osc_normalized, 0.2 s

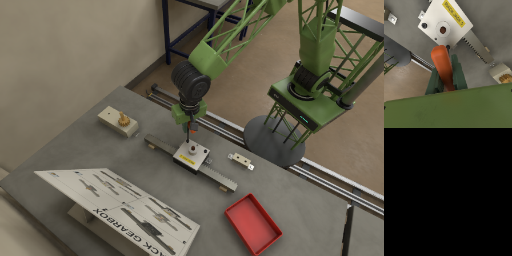R 846 -5 131, 0 0 -100, 99 -13 0, 17. Base. Camera 1104 367 763, -35 -48 -81, -84 55 4

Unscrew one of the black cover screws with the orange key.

[0.004, -0.004, 0.001, 0.003, 0.002, 0.489, 1.00, 0.000, 0.000, 0.000]
